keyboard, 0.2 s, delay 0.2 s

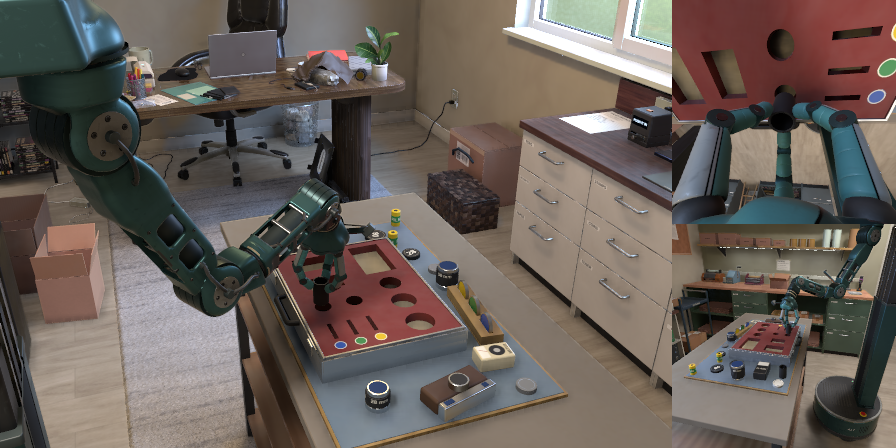R -38 755 1229, -7 99 8, -29 6 -96, 30, tips 0 -24 153, 18 10 152, -21 12 152. Base. Camera 885, -1 45 89, 100 1 0

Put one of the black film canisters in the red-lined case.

> f2 x15
